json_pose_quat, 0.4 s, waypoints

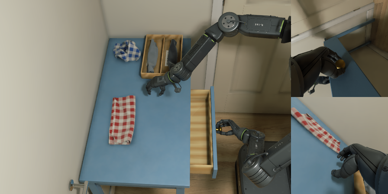R 706 -127 835, 21 0 -98, 98 -1 21, 39, tips 12 13 105, 18 65 106, 3 65 105, -11 66 102, -23 68 92. L 390 -8 704, 93 0 -37, 0 100 0, 11, tips 13 -28 103, 18 -53 105, 3 -51 104, -11 -49 102, -23 -51 92. Base. Camera 560 887 2154, 12 -60 -79, -99 -9 -8
{"right": {"position": [0.706, -0.127, 0.835], "rotation": [0.073, 0.706, 0.700, 0.073], "gripper": 0.039, "thumb": [0.012, 0.013, 0.105], "index": [0.018, 0.065, 0.106], "middle": [0.003, 0.065, 0.105], "ring": [-0.011, 0.066, 0.102], "little": [-0.023, 0.068, 0.092]}, "left": {"position": [0.390, -0.008, 0.704], "rotation": [0.560, 0.000, 0.829, 0.001], "gripper": 0.011, "thumb": [0.013, -0.028, 0.103], "index": [0.018, -0.053, 0.105], "middle": [0.003, -0.051, 0.104], "ring": [-0.011, -0.049, 0.102], "little": [-0.023, -0.051, 0.092]}, "base": [0.000, 0.000, 0.000]}

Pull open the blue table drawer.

{"right": {"position": [0.705, -0.128, 0.834], "middle": [0.003, 0.067, 0.105]}, "left": {"position": [0.360, -0.008, 0.704], "rotation": [0.558, -0.002, 0.830, 0.003], "gripper": 0.000, "thumb": [0.018, -0.048, 0.095], "index": [0.017, -0.039, 0.101], "middle": [0.003, -0.049, 0.103], "ring": [-0.011, -0.049, 0.103]}}
